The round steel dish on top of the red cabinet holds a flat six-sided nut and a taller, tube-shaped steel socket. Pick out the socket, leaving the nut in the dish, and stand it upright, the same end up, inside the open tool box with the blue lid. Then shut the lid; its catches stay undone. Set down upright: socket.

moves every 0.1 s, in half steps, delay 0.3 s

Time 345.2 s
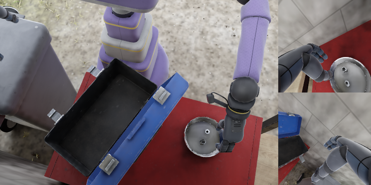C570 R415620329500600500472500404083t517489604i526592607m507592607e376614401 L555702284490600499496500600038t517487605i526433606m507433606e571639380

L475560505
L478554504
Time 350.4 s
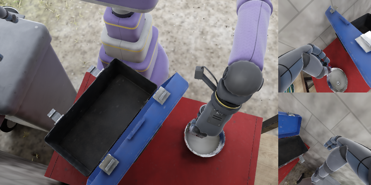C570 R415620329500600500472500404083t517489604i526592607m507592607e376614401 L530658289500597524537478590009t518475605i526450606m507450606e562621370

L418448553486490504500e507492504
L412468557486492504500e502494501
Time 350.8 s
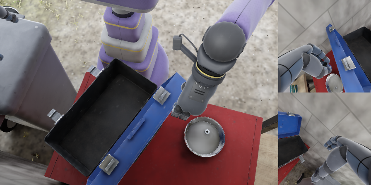C570 R415620329500600500472500404083t517489604i526592607m507592607e376614401 L516641296496599515533487594009t518475605i526450606m507450606e566616371

L418550553493502502500
L426568545495504503500
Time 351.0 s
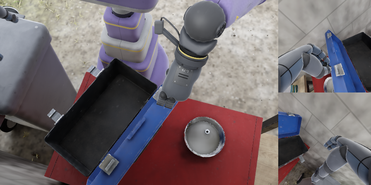C570 R415620329500600500472500404083t517489604i526592607m507592607e376614401 L507638302495599510530492595009t518475605i526450606m507450606e567615372

L437580538496504501500
L443588531498504499500t497486496
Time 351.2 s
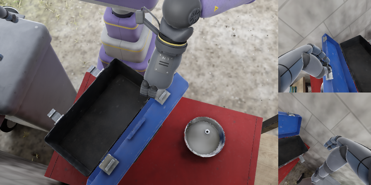C570 R415620329500600500472500404083t517489604i526592607m507592607e376614401 L497640308494600505530497595009t518475605i526450606m507450606e566616372

L449592524500504500500
L453594519500504500500
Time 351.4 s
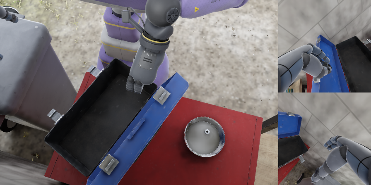C570 R415620329500600500472500404083t517489604i526592607m507592607e376614401 L489647312493600504531499595009t518475605i526450606m507450606e565620371

L460590515e474540496
L467582513498502499500e474534496
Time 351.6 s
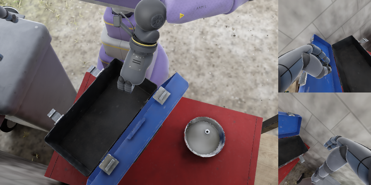C570 R415620329500600500472500404083t517489604i526592607m507592607e376614401 L482659316493600503533499595009t518475605i526450606m507450606e561627370

L476560510
L486540506
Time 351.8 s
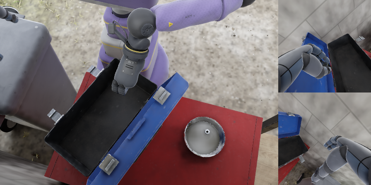C570 R415620329500600500472500404083t517489604i526592607m507592607e376614401 L477670318493600503534499594009t517475606i526450606m507450606e558631369

L493518504
hold
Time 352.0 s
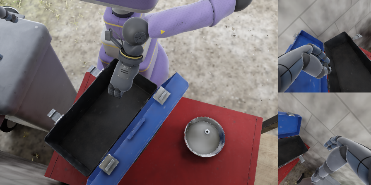C570 R415620329500600500472500404083t517489604i526592607m507592607e376614401 L474678319494600502535500594009t517475606i526450606m507450606e556634369

hold
hold
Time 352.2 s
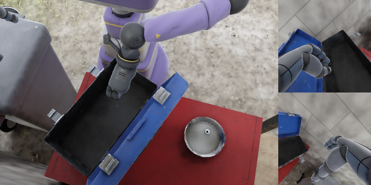C570 R415620329500600500472500404083t517489604i526592607m507592607e376614401 L472681319494600502535500594009t517475606i526450606m507450606e555635369

hold
hold
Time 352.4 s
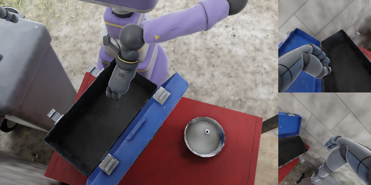C570 R415620329500600500472500404083t517489604i526592607m507592607e376614401 L472682319493600502535500594009t517475606i526450606m507450606e555636369

L500498500
L502498499
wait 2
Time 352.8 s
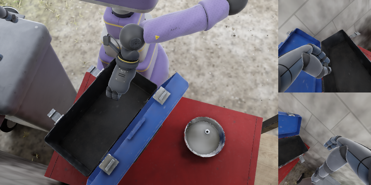C570 R415620329500600500472500404083t517489604i526592607m507592607e376614401 L472682319494600502535500594009t517475606i526450606m507450606e555636369

hold
L497516503
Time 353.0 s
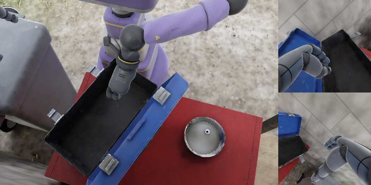C570 R415620329500600500472500404083t517489604i526592607m507592607e376614401 L473682319494600502535500594009t517475606i526450606m507450606e555636369

L498538501
L498562501
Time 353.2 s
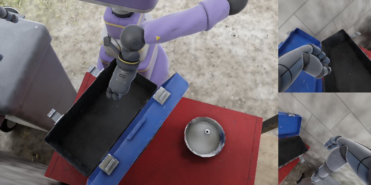C570 R415620329500600500472500404083t517489604i526592607m507592607e376614401 L473682319494600502535500594009t517475606i526450606m507450606e555636369

L500578500
L499586502e483536508
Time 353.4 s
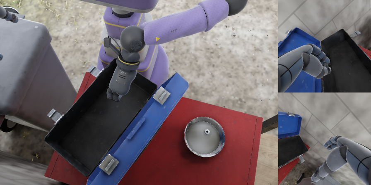C570 R415620329500600500472500404083t517489604i526592607m507592607e376614401 L472685319494600502534500594009t517475606i526450606m507450606e555637369

L499588502t496486495e481534507
L499584502
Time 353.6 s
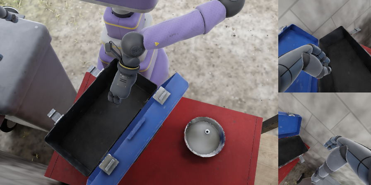C570 R415620329500600500472500404083t517489604i526592607m507592607e376614401 L472692318493600502534500594009t517475606i526450606m507450606e554640370

L499582502
L499578502
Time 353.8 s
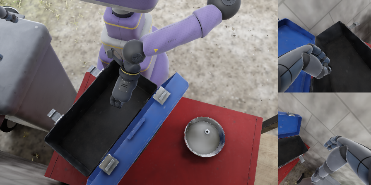C570 R415620329500600500472500404083t517489604i526592607m507592607e376614401 L472702318494600502535500594009t517475606i526450606m507450606e553644371

L499574502
L499560502
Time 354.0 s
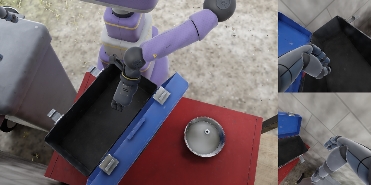C570 R415620329500600500472500404083t517489604i526592607m507592607e376614401 L472712318493600503535500594009t516475605i526450606m507450606e551647372

L501544502
L499528504
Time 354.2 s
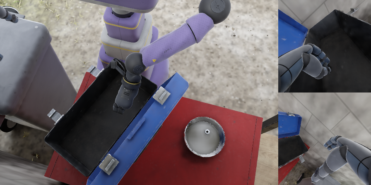C570 R415620329500600500472500404083t517489604i526592607m507592607e376614401 L472720318494600503535500594009t516475605i526450606m507450606e548652373

L499518502
L499512502
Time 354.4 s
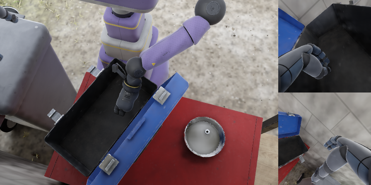C570 R415620329500600500472500404083t517489604i526592607m507592607e376614401 L472728318493600503535500594009t516475605i526450606m507450606e545656375

L501512502
L501510504
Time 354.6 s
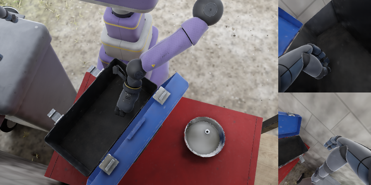C570 R415620329500600500472500404083t517489604i526592607m507592607e376614401 L472730318493600503535500594009t516475605i526450606m507450606e545657375

hold
Lt498485496i500509496m500504499
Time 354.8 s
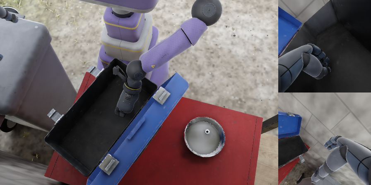C570 R415619329500600500472500404083t517489604i526592607m507592607e376614401 L472731318493600502535500594009t516475605i526450606m507450606e544658375

hold
hold
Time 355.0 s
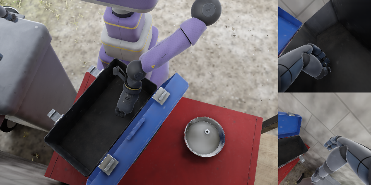C570 R415619329500600500472500404083t517489604i526592607m507592607e376614401 L472731318493600502535501594009t516475605i526451606m507450606e544658376

hold
Lt499487496i500509496
Lt499494498i500504498m500502499
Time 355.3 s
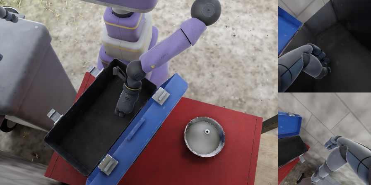C570 R415620329500600500472500404083t517489604i526592607m507592607e376614401 L472731318493600502535501594009t516475605i526450606m507450606e544658376

Lt500501500i500499500m500499500
Lt500503500i500497500m500497500
Lt500505500i500496500m500496500
Lt500512500i500486500m500487500
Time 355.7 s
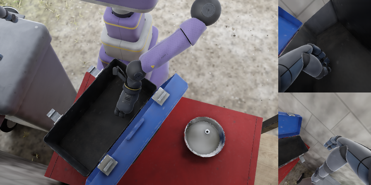C570 R415620329500600500472500404083t517489604i526592607m507592607e376614401 L472731318493600502535501594010t517475605i526450606m507450606e544658376

Lt500510500m500486500
Lt500505500m500490500
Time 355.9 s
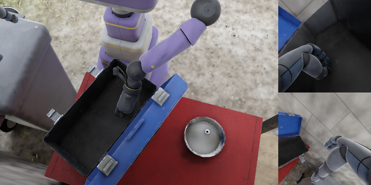C570 R415620329500600500472500404083t517489604i526592607m507592607e376614401 L472732318493600502535500594013t517477605i526448606m507448606e543658376

hold
hold
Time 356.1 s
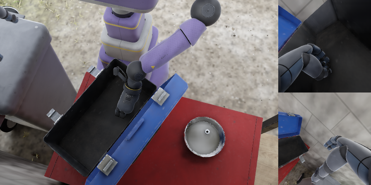C570 R415620329500600500472500404083t517489604i526592607m507592607e376614401 L472732318493600502535500594021t516481605i526445606m507445606e544658376

Lt500499500
hold
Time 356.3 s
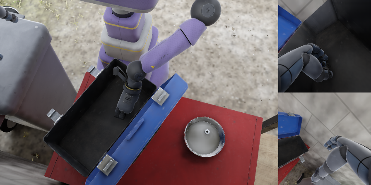C570 R415620329500600500472500404083t517489604i526592607m507592607e376614401 L472732318493600502535500594036t516487605i526435607m507435607e544658376

hold
L499478502t500508500i500492500m500492500e502484492
L499456502t500520500i500480500m500480500
L499436502t501523499i500475500m500475500
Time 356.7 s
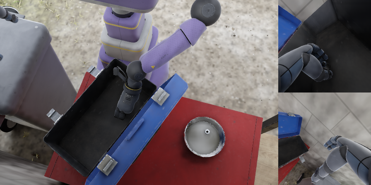C570 R415620329500600500472500404083t517489604i526592607m507592607e376614401 L472732318493600502535500594035t517486605i526435607m507435607e544658376

L499424504t501519499
L499408504t500510498
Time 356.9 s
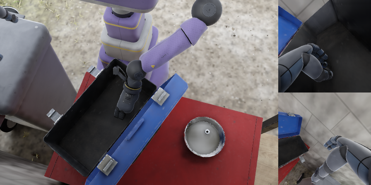C570 R415619329500600500472500404083t517489604i526592607m507592607e376614401 L472729318494600502535500594042t516489606i526431607m507431607e544657375

L499396504500502500500
L499390504498504501500e525448485
